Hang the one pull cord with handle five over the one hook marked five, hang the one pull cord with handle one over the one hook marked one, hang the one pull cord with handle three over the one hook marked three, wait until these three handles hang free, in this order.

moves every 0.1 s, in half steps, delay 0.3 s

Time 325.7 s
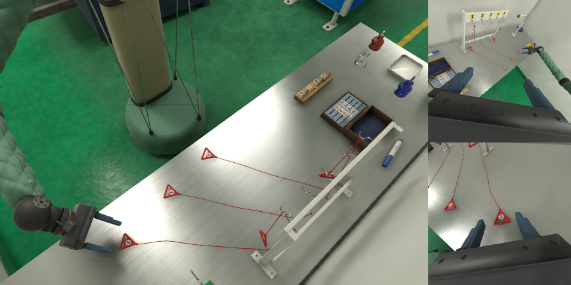C560 R435717297577563487483500401066e318676407 L576599442470563429405473516110e608655566

R504508502
R512524501
R516534499500500498500
R514534499
R510532501
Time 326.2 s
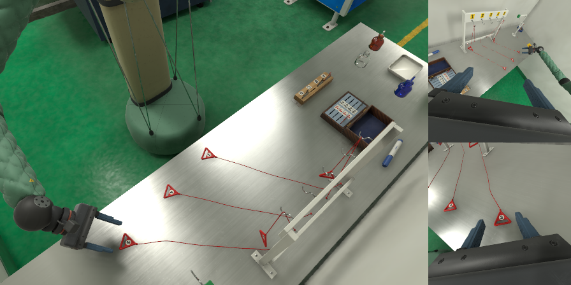C560 R435716297577563487483500401066e318676407 L576599442470563429405473516110e608655566

R506522503
R500510502
hold
hold
R500498502500500500497
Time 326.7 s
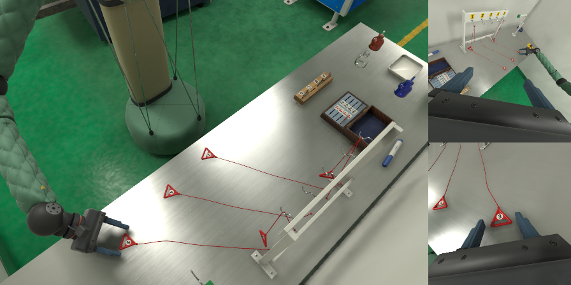C560 R439726296577562487483501401066e323681407 L576599441470563429405473516110e608655566

hold
hold
hold
R500498504500502500497
hold
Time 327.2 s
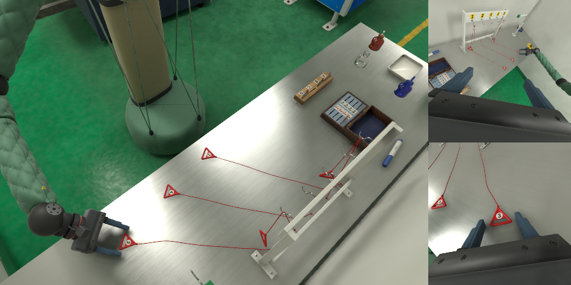C560 R438727296577562487483500401063e324682407 L576599442470563429405473516110e608655566

R500498504500500500497
hold
R500498504500500502497
hold
R500498504500500500497
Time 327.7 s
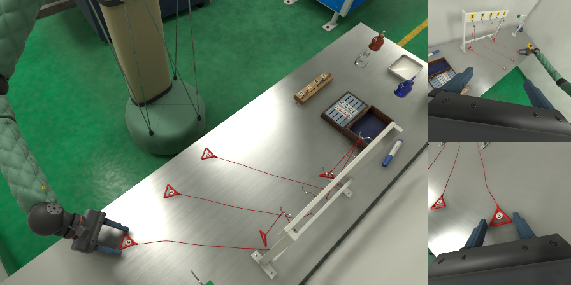C560 R438727296578562487483500401057e323682408 L576599442470563429405473516110e608655566

hold
R500498502500500500497
hold
hold
R500498502500500500497
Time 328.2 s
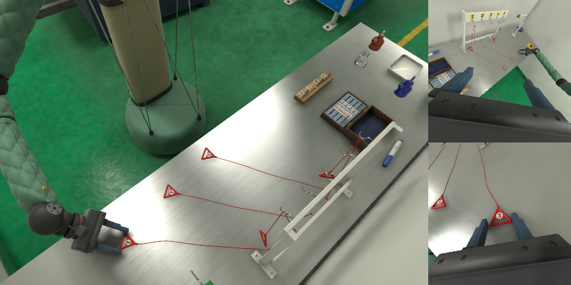C560 R438727297578562487483500401051e323682408 L576599442470563429405473516110e608655566

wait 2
R506480503
R514458503e511496485
R532432505e512488477
R547420512500502500500e514484473
R565418518500504500500e520486472
R578428527500506500500e530496472
R586432529500506500500e538502473
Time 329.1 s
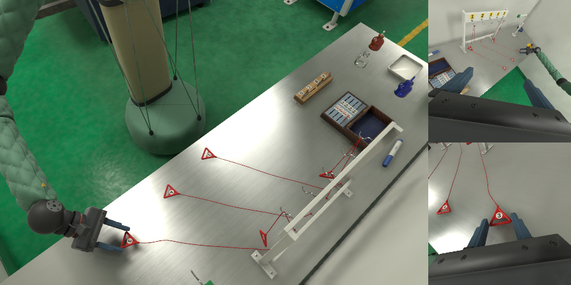C560 R442720297578562487483500401049e323680406 L576599441470563429405473516110e608655566

R586432529500508498500
R584436529498508498500
R586436531498506498500
R586434529498506498500
R586434529500506498500
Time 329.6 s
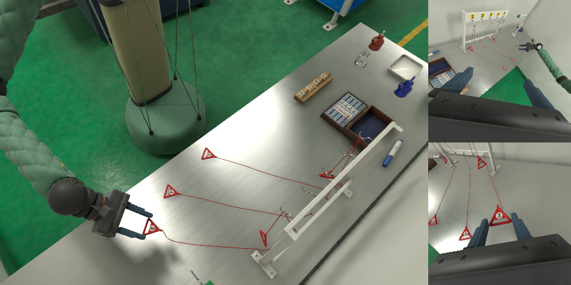C560 R461702302577562483478500403049e328677400 L576599442470563429405473516110e608655566

R586434529500506498500e575518472
R586434529500508498500e581520473
R584436529500508500500e583516473
R586432531498506500500
R586434529498506498500
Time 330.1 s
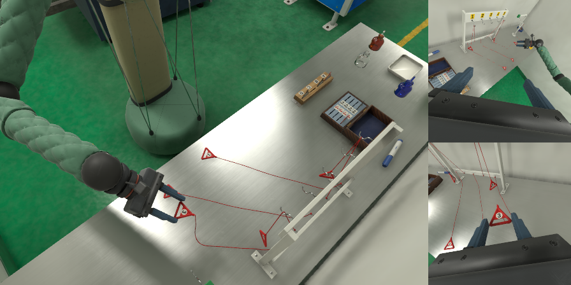C560 R484686309576561478472500404049e340679393 L576599442470563429405473516110e608655566

R588434532498508498500
R584436529500508498500
R586432531500508498500
R584434529500506500500
R586436529498506500500
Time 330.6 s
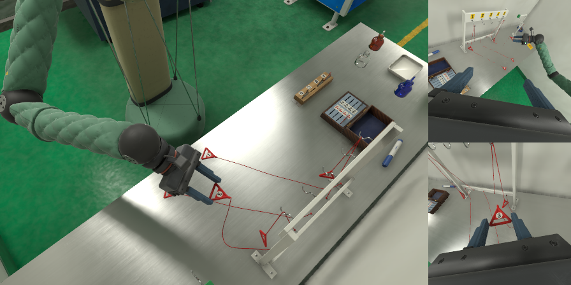C560 R506671316575560472466500406049e360681387 L576599442470563429405473516110e608655566

R584436529498508498500
R584436529500508498500e611494487
R580438529500506498500e607490489
R574442526500506500500e599486490
R554456521
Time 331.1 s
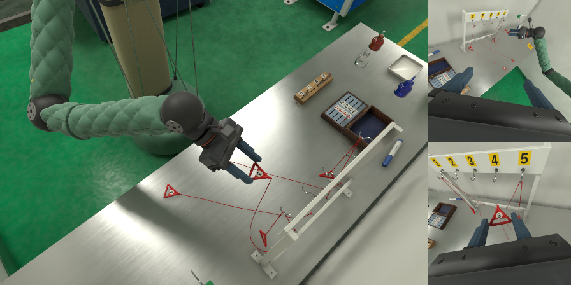C560 R529654323574559467459500409049e383680381 L576599442470563429405473516110e608655566

R535468513498504500500
R516482505
R502492502500500498500
hold
hold
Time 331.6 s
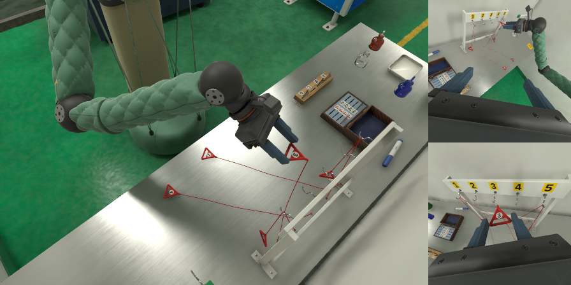C560 R545643328572559464456500410049e403677379 L576599442470563429405473516110e608655566

hold
hold
R496498500
R492498499
R492498499
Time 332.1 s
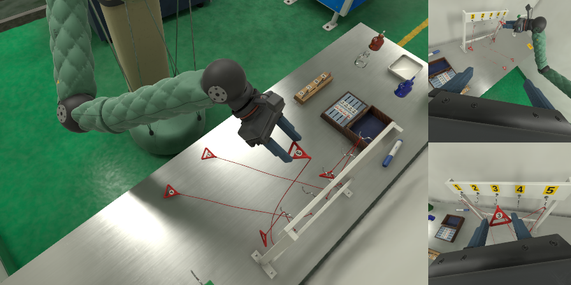C560 R547641329573558464455500411049e404677379 L576599442470563429405473516110e608655566

hold
hold
hold
hold
hold
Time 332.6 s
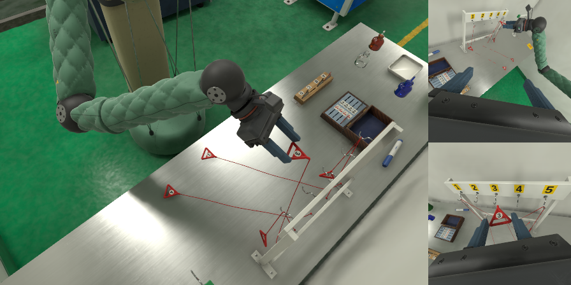C560 R546642328573558464455500411049e403677379 L576599442470563429405473516110e608655566

hold
hold
hold
R511498487
R526500472
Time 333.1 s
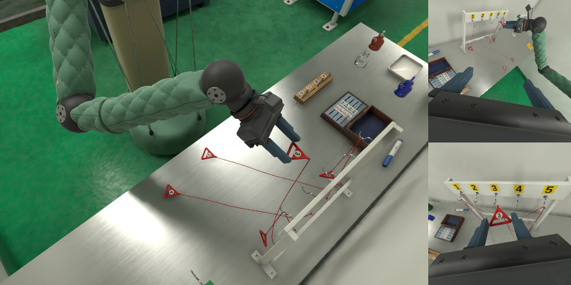C560 R546642328573558464455500411049e403677379 L576599442470563429405473516110e608655566

R541500469
R546500476
R550498498
R550496524
R545502542
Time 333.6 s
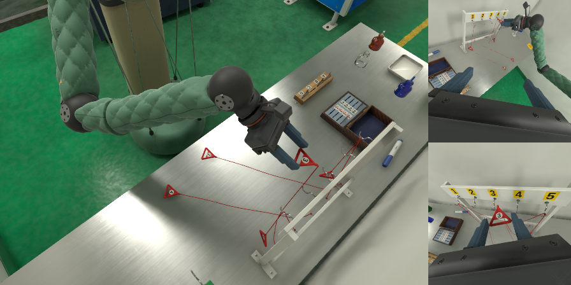C560 R550642325573558464455500411049e408675378 L576599442470563429405473516110e608655566

R532512543
R513534537
R496558528e498538526
R489582513
R490594501
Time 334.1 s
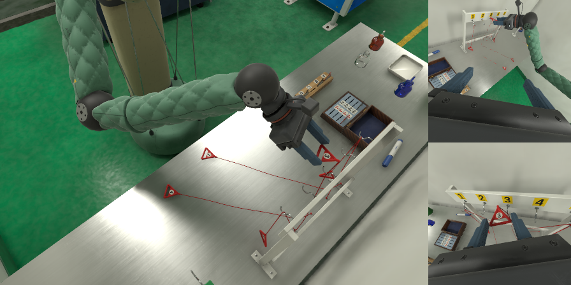C560 R563644329573559464455500411049e418675380 L576599442470563429405473516110e608655566

R487604491
R483610487
R478608480
R478602480
R477598482
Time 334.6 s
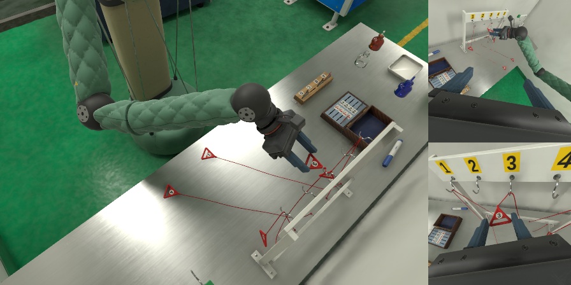C560 R563662332573559464455500411049e412685386 L576599442470563429405473516110e608655566

R483582487
R491568489
R499554494
R504540496
R506536497
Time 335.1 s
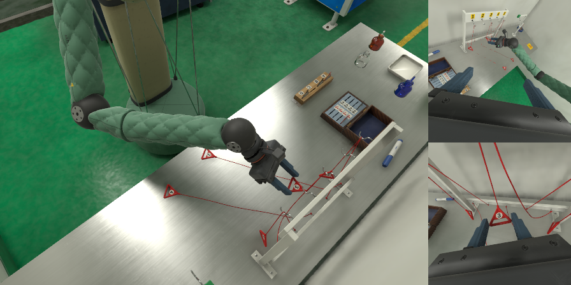C560 R558692327573558464455500411049e404693392 L576599442470563429405473516110e608655566

R508528495
R508522495
R506512497
hold
hold
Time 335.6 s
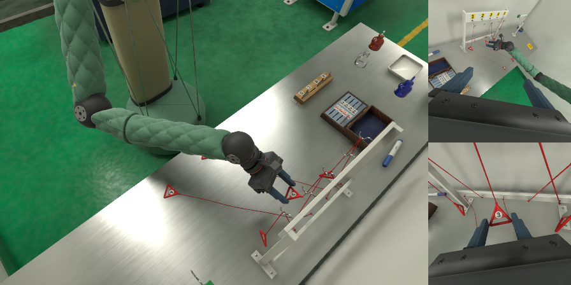C560 R560704326573558464455500411049e405696395 L576599442470563429405473516110e608655566

hold
hold
hold
R498496500
hold
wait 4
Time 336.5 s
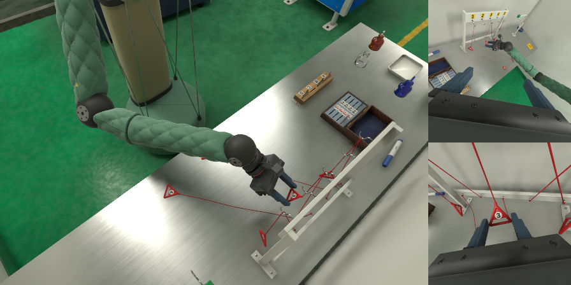C560 R561705325573558464455500411049e406696395 L576599442470563429405473516110e608655566

hold
R498498502500500500513
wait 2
R498496500
R488494505
R471490514
R446480525500500500506
R425466536
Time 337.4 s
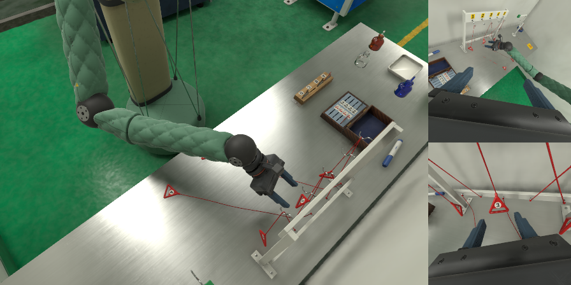C560 R561705325573559464455500411062e406696395 L576599442470563429405473516110e608655566

R414452541500500500505
R410438543
R414430543500500500505
R420430539
R437440533
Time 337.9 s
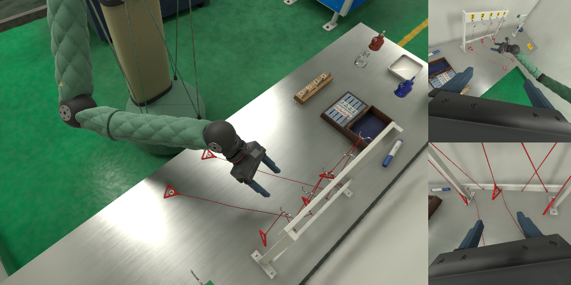C560 R545698333572559463455500411073e392698396 L576599442470563429405473516110e608655566

R452454524
R471470514
R485486507
R496496504500500500503
hold
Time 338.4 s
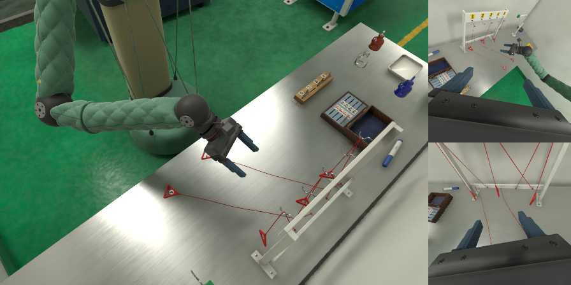C560 R528684342572558463455500411078e375695395 L576599442470563429405473516110e608655566

hold
R498496500
hold
hold
hold
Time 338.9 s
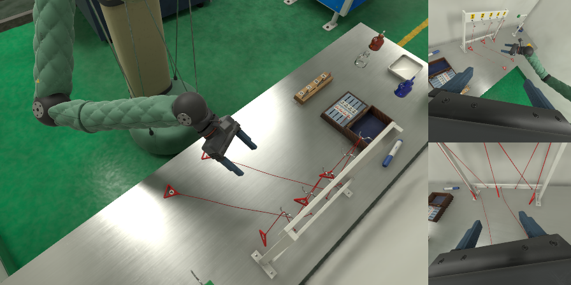C560 R527683342572559463455500411081e373694395 L576599442470563429405473516110e608655566

hold
R498496502
hold
hold
hold
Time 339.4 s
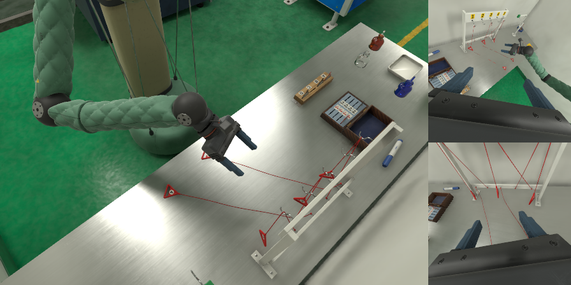C560 R527683342572559463455500411081e373694395 L576599442470563429405473516110e608655566

hold
hold
hold
hold
hold
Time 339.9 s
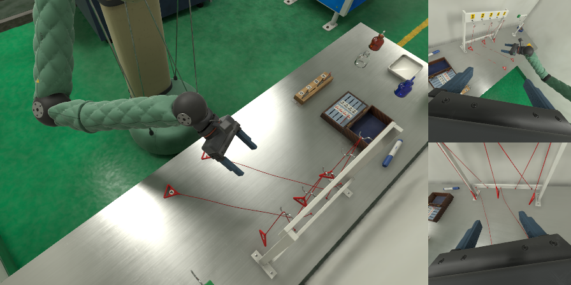C560 R527683342572559463455500411081e373694395 L576599442470563429405473516110e608655566

hold
hold
hold
hold
hold
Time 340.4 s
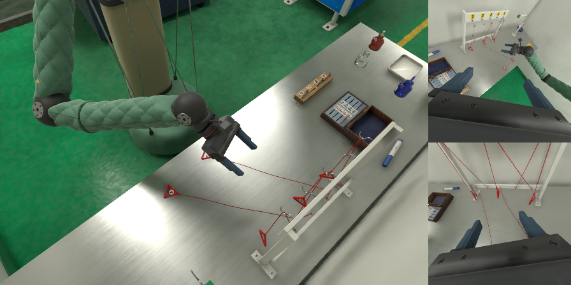C560 R527683342572559463455500411081e373694395 L576599442470563429405473516110e608655566

hold
hold
hold
hold
hold
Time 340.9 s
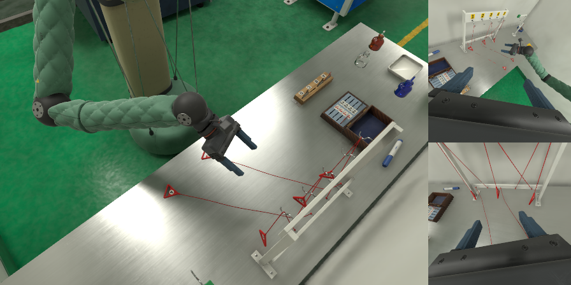C560 R527683342572559463455500411081e373694395 L576599442470563429405473516110e608655566

hold
hold
hold
hold
hold
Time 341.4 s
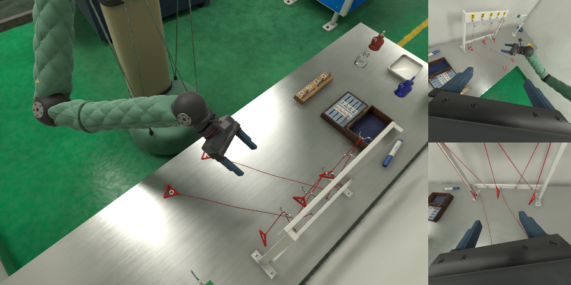C560 R527683342572559463455500411081e373694395 L576599442470563429405473516110e608655566

hold
hold
hold
hold
hold
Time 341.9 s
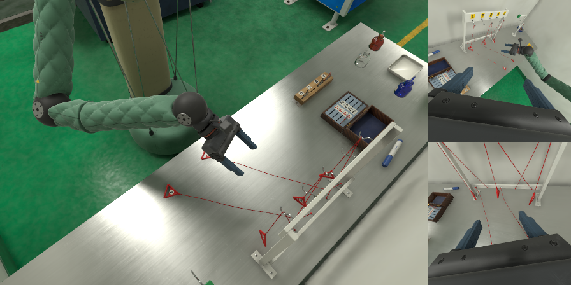C560 R527683342572559463455500411081e373694395 L576599442470563429405473516110e608655566

hold
hold
hold
hold
hold
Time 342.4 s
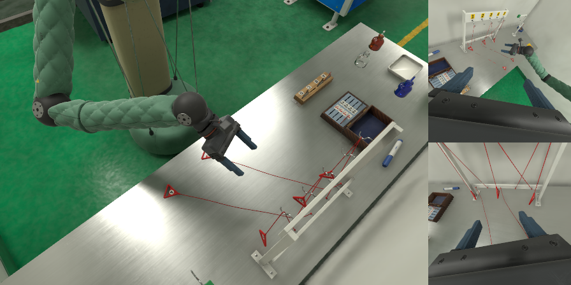C560 R527683342572559463455500411081e373694395 L576599442470563429405473516110e608655566

done
